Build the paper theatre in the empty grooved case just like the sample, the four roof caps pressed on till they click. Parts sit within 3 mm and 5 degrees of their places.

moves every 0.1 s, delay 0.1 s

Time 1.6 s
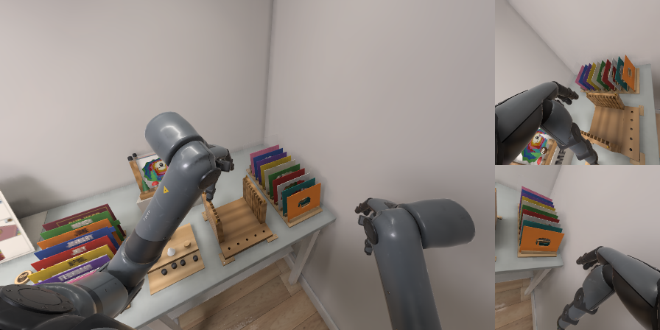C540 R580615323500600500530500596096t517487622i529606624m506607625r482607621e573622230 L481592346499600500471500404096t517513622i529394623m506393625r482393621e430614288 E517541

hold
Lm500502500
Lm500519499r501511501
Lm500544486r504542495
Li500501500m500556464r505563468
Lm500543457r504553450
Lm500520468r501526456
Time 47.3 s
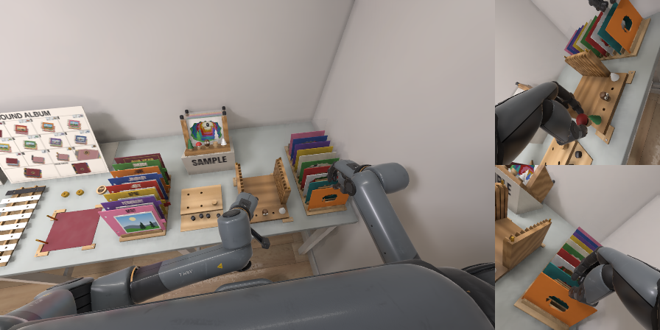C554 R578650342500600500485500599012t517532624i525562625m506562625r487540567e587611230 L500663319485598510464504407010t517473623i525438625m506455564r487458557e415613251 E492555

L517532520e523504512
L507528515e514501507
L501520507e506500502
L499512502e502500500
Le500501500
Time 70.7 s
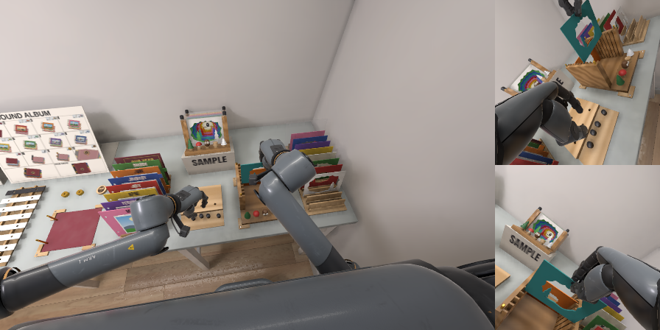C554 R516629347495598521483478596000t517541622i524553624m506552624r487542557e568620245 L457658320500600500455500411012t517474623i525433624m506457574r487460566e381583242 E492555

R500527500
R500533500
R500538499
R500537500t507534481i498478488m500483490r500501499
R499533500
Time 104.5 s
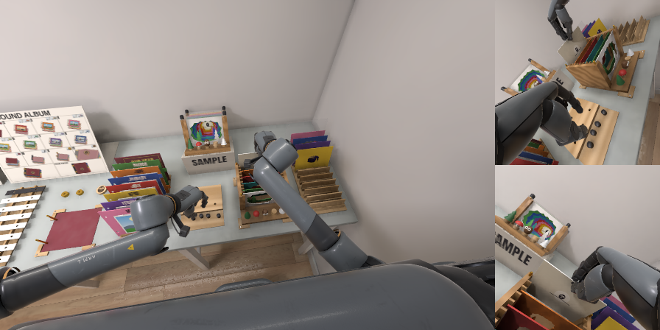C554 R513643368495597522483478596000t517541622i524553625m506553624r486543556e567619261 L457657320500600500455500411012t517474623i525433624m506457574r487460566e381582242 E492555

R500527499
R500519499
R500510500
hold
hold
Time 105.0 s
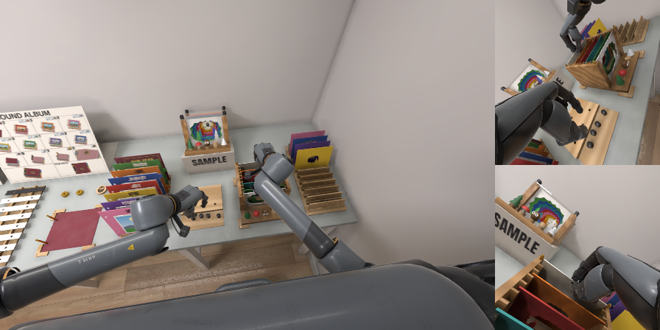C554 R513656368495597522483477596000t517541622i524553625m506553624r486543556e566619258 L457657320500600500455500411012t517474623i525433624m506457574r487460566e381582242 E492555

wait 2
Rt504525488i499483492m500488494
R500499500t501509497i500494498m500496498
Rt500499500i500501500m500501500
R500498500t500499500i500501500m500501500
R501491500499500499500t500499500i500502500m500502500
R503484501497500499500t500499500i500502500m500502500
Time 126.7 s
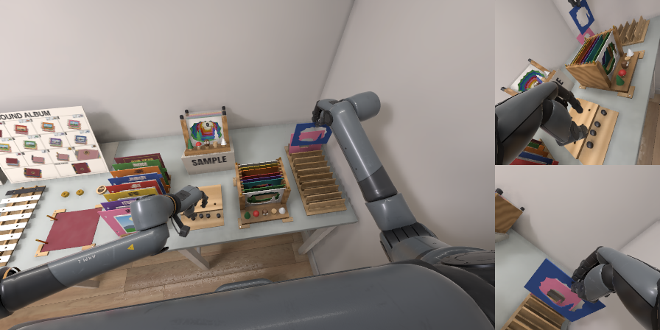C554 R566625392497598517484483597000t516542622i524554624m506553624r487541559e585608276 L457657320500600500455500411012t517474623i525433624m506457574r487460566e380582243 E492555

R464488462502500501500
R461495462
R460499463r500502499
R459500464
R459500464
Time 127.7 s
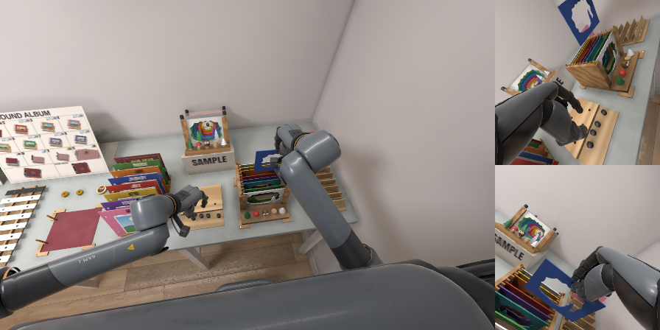C554 R526620352496598522484478596000t516542622i524554624m506553624r486543556e573619251 L457657320500600500455500411012t517474623i525433624m506457574r487460566e381582242 E492555

R479506481
R488509490
R496510497500499500500
hold
R501503500
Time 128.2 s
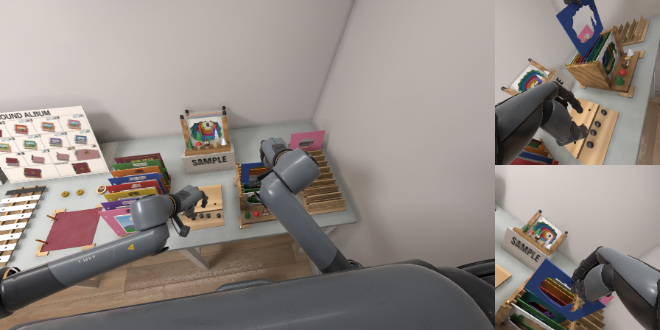C554 R516623344496598521483478596000t516542622i524554624m506553624r486543556e570619245 L457657320500600500455500411012t517474623i525433624m506457574r487460566e381582242 E492555

hold
hold
hold
R499504500499499498500
R499508501499498497500
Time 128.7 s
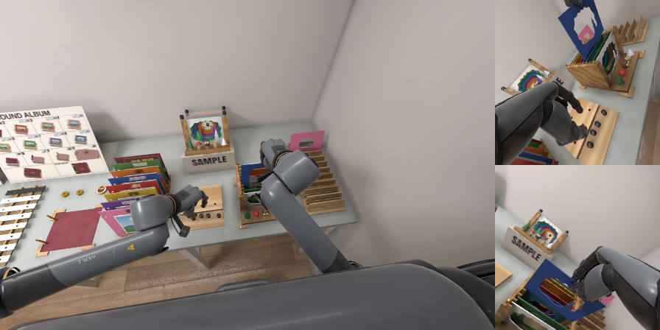C554 R516624344497598521483479596000t516542622i524554624m506553624r486543556e571619245 L457657320500600500455500411012t517474623i525433624m506457574r487460566e381582242 E492555

R500511501499499498500
R500513500
R500518500t507534480i498481490
R500524500
R500533500
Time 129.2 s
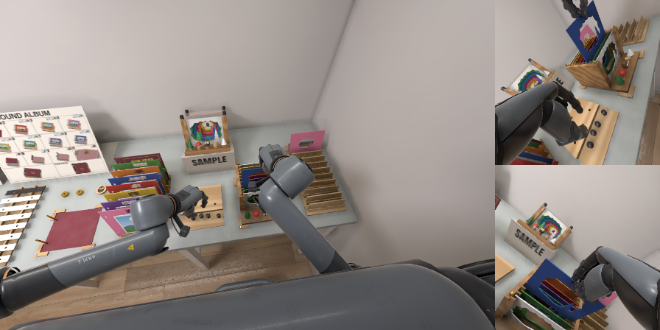C554 R516632344499598520481481596000t516542622i524554624m506553624r486543556e571619244 L457657320500600500455500411012t517474623i525433624m506457574r487460566e381582242 E492555

R499538500
R499537500
R500532499
R500525499
R499518500
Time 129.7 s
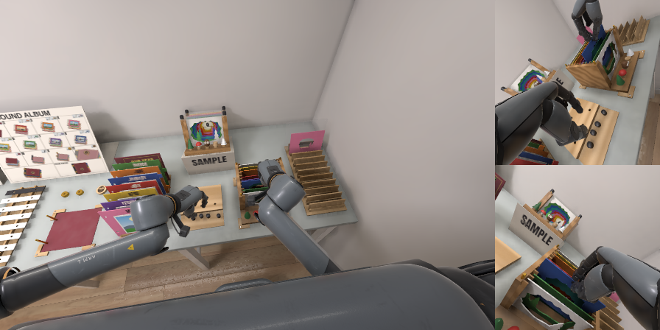C554 R516651344499598519481481596000t517542622i524554624m506553624r486543556e572618238 L457657320500600500455500411012t517474623i525433624m506457574r487460566e381582242 E492555

R500510500
hold
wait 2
Rt503518492i499490495m500491495
R500499500t501500500i500499500m500499500
Rt500499500i500501500m500501500
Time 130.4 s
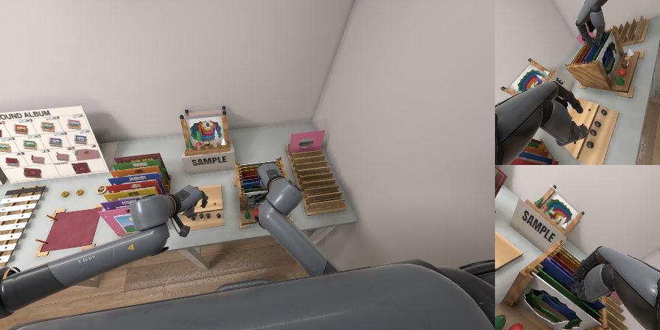C554 R516654344499598520481481596000t517541622i524554624m506553624r486543556e572618237 L457657320500600500455500411012t517474623i525433624m506457574r487460566e381582242 E492555

R500498500t500499500i500502500m500502500
R501492500499500499500t500499500i500502500m500502500e505499506
R505484502496500499500t500498500i500503500m500503500e506500511
R513480507491500499500t500494500i500505500m500506500r500498504
R520481514487500498500m500505500r500499505
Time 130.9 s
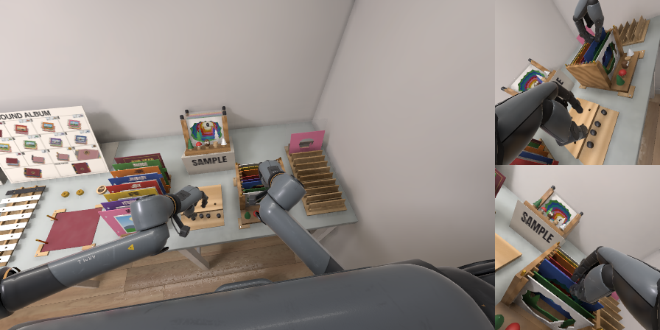C554 R518650344500599516481485597003t517538623i524558624m506557624r486543556e573618240 L457657320500600500455500411012t517474623i525433624m506457574r487460566e381582242 E492555

R526486527488501498500r500499505
R531491538492501499500r500499506
R533495544494502499500r500499505
R533496545495502499500r500499504
R533497546497502500500r500499502
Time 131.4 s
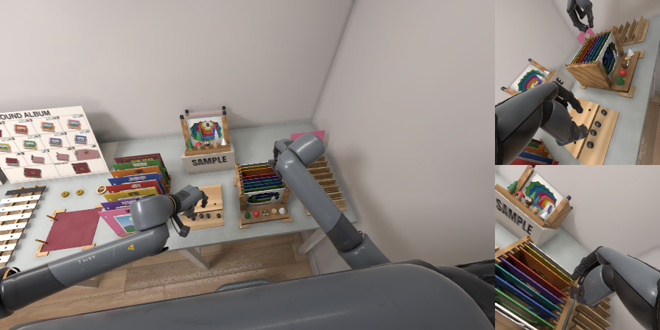C554 R533644361502600498483502599012t517533623i525561624m506561624r487541565e575617258 L457657320500600500455500411012t517474623i525433624m506457574r487460566e381582242 E492555

R533498545
R533500543502501500500r500500501
R534502542504501501500
R535504541507501501500
R536505542509500501500
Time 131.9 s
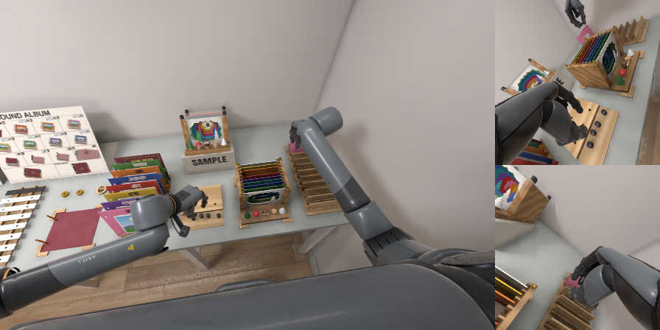C554 R551643385500600499485501599012t517533623i525561624m506561624r487540567e578612276 L457657320500600500455500411012t517474623i525433624m506457574r487460566e381582242 E492555

R536506540510500501500
R535507540510500501500
R530511537509500501500
R523515533508500501500
R513517524
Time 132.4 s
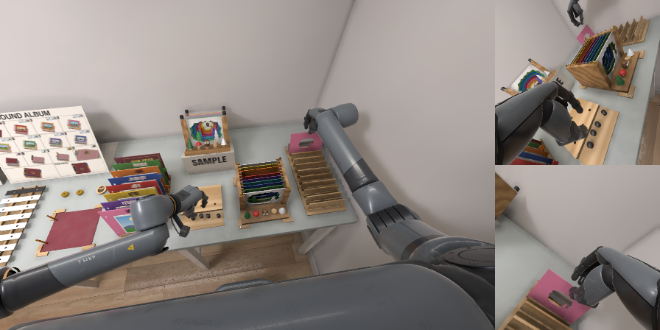C554 R569647407498599515485485598012t517533623i525561624m506561624r487540567e580605286 L457657320500600500455500411012t517474623i525433624m506457574r487460566e380582242 E492555

R504516514
R500510506
hold
hold
R500501499
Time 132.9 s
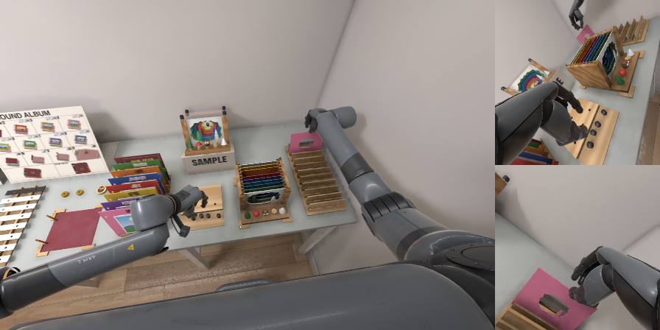C554 R571652413498598518486482597012t517533623i525561624m506561624r487540567e578603292 L457657320500600500455500411012t517474623i525433624m506457574r487460566e381582242 E492555

R500501500
hold
hold
hold
R500506499
R501512498501500500500
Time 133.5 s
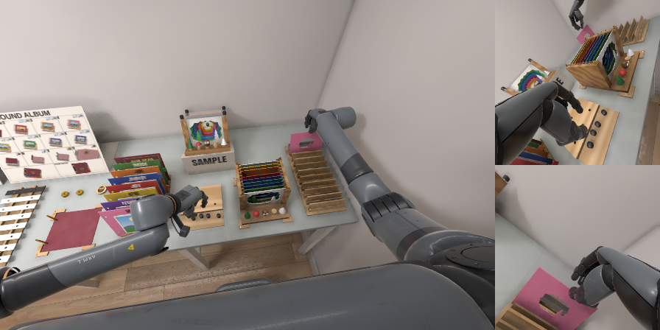C554 R571653413498598518486482597012t517533623i525561624m506561624r487540567e578603292 L457657320500600500455500411012t517474623i525433624m506457574r487460566e381582242 E492555

R501514497
R501513496
R500508497
hold
hold
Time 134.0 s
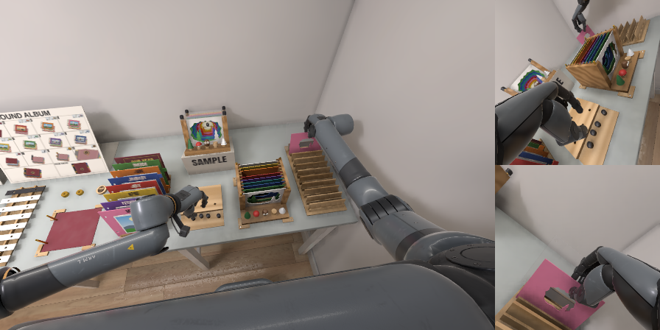C554 R571659411498598518486481597012t517533623i525561624m506561624r487540567e577604291 L457657320500600500455500411012t517474623i525433624m506457574r487460566e380582242 E492555

hold
R500500500t500503500i500497500m500495500
R500501500
Ri500496500m500495500
Rt500502501i500496500m500495500
Rt500502501i500496500m500495500
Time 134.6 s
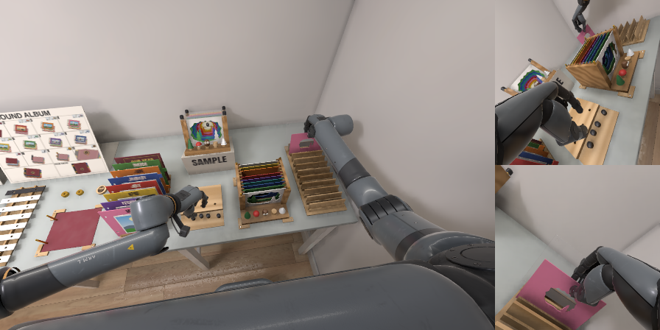C554 R571659411498598519486481597005t517536623i525558624m506556624r487540567e577604291 L457657320500600500455500411012t517474623i525433624m506457574r487460566e381582242 E492555

Rt500503500i500496500m500495500
Rt500500499i500496500m500499500
R500499500t500502499i500500501m500499499
R500492502t502517494i500494497m500492495r500500499
R500482504t504531487i499487494m500486492r500500497
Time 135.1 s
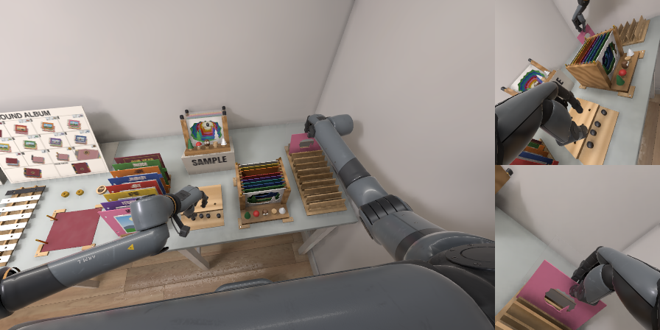C554 R571659411498598518486481597001t517536623i524554625m506553625r487540567e577604291 L457657320500600500455500411012t517474623i525433624m506457574r487460566e381582242 E492555

R500473505t506538479i499482490m500481488
R499468504t506536480r500500497
R497462496m500480488r500500497
R495458485501500500500t506534481r500500497
R492457477502499501500r500500497
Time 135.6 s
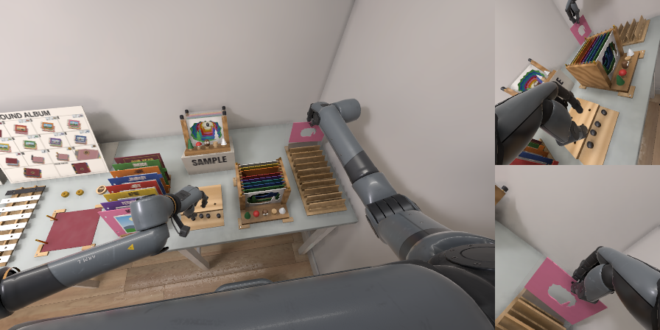C554 R570642411498598519486481597000t516541622i524553624m506552624r487541562e580603291 L457658320500600500455500411012t517474623i525433624m506457574r487460566e381582242 E492555

R490456473
R484461469501499501500r500501497
R477468467501499501500
R468479466
R463487466r500501498e497510482
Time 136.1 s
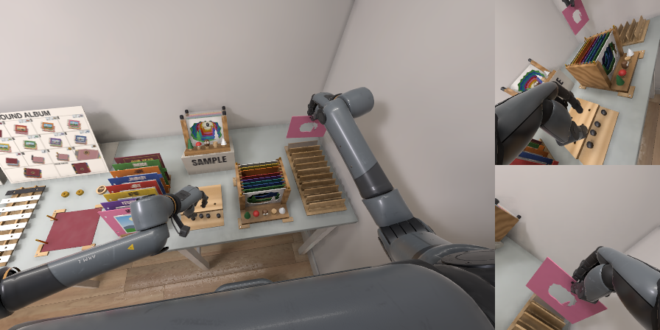C554 R561622396497597522484477596000t516541622i524553624m506552624r487541558e585607280 L457657320500600500455500411012t517474623i525433624m506457574r487460566e380582242 E492555

R460494466
R458499466
R458501466
R458501467
R457500467
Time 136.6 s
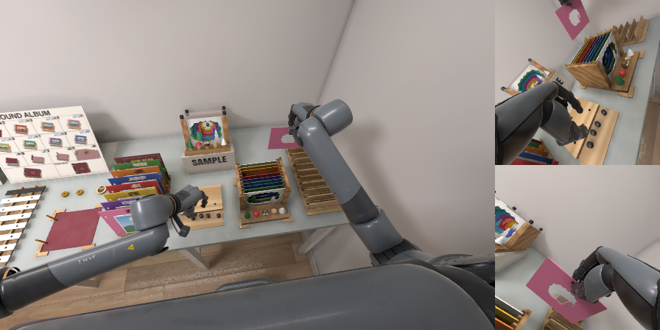C554 R540620378497597522484478596000t516541622i524553624m506552624r486542556e580613270 L457657320500600500455500411012t517474623i525433624m506457574r487460566e380582242 E492555

R458500467
R460500468
R463500470
R470502476
R479506483
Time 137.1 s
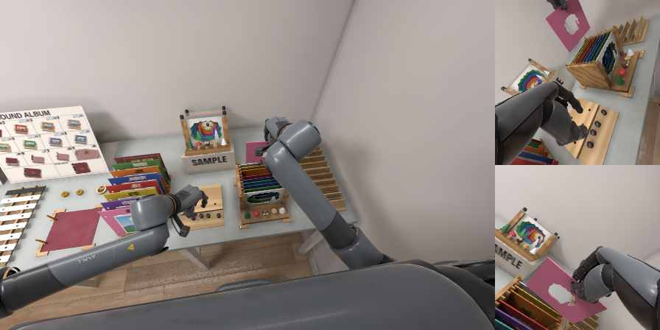C554 R518620361497598522484478596000t516541622i524553624m506552624r486542556e572618263 L457657320500600500455500411012t517474623i525433624m506457574r487460566e381582242 E492555

R489509491
R496510497
hold
hold
R501501500
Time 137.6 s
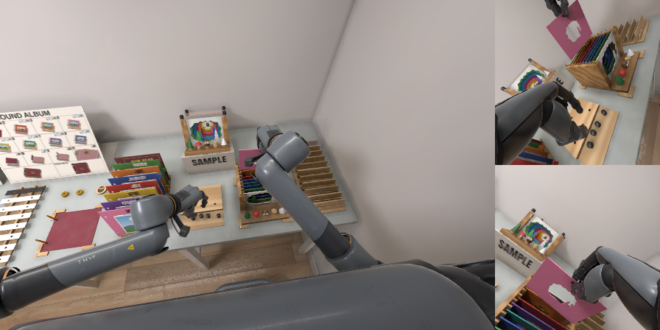C554 R514624357497598521483479596000t516541622i524553624m506552624r486542556e570619259 L457657320500600500455500411012t517474623i525433624m506457574r487460566e380582242 E492555

R500501500500499500500
hold
hold
hold
R500500501499499499500
R500500501499497499500
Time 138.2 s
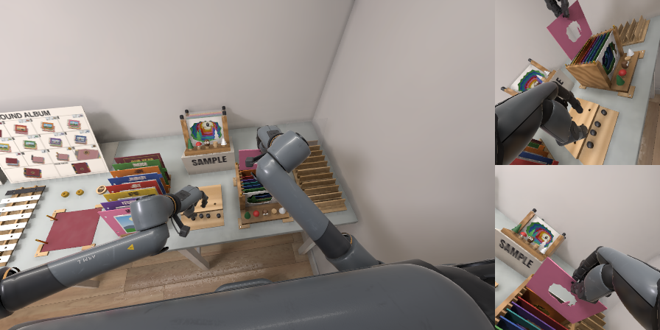C554 R514624357497598521483479596000t516541622i524553624m506552624r486542556e570619259 L457657320500600500455500411012t517474623i525433624m506457574r487460566e380582242 E492555

R500500501499495498500
R500501501499495498500
R500502501
R500504501
R499503500
